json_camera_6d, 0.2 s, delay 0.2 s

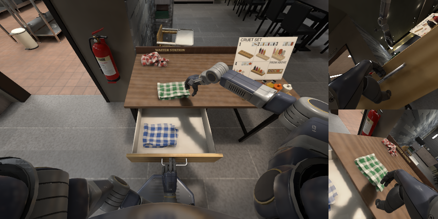R 159 -112 716, 0 58 81, -41 -74 53, 46, tips 15 17 124, 24 77 125, 6 77 125, -10 40 66, -21 39 60. L 43 312 675, 0 -37 93, 0 93 37, 46, tips 15 -16 124, 23 -76 125, 6 -77 125, -9 -40 66, -21 -39 60. Base. Head 0 54. Camera 1452, 0 -58 -81
{"right": {"position": [0.159, -0.112, 0.716], "rotation": [-0.914, 0.329, -0.237, -0.405, -0.745, 0.530], "gripper": 0.046, "thumb": [0.015, 0.017, 0.124], "index": [0.024, 0.077, 0.125], "middle": [0.006, 0.077, 0.125], "ring": [-0.010, 0.040, 0.066], "little": [-0.021, 0.039, 0.060]}, "left": {"position": [0.043, 0.312, 0.675], "rotation": [1.000, 0.003, 0.001, -0.003, 0.928, 0.374], "gripper": 0.046, "thumb": [0.015, -0.016, 0.124], "index": [0.023, -0.076, 0.125], "middle": [0.006, -0.077, 0.125], "ring": [-0.009, -0.040, 0.066], "little": [-0.021, -0.039, 0.060]}, "base": [0.000, 0.000, 0.000], "head": [0.000, 0.949]}

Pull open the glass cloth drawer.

{"right": {"position": [0.159, -0.113, 0.718], "rotation": [-0.914, 0.329, -0.237, -0.405, -0.745, 0.530], "gripper": 0.046, "thumb": [0.015, 0.017, 0.124], "index": [0.024, 0.078, 0.125], "middle": [0.006, 0.078, 0.125], "ring": [-0.010, 0.040, 0.066], "little": [-0.021, 0.039, 0.059]}, "left": {"position": [0.044, 0.319, 0.655], "rotation": [1.000, 0.006, -0.010, -0.001, 0.928, 0.373], "gripper": 0.051, "thumb": [0.015, -0.016, 0.124], "index": [0.024, -0.084, 0.126], "middle": [0.006, -0.079, 0.126], "ring": [-0.010, -0.040, 0.066], "little": [-0.021, -0.039, 0.060]}, "base": [0.000, 0.000, 0.000], "head": [0.000, 0.949]}
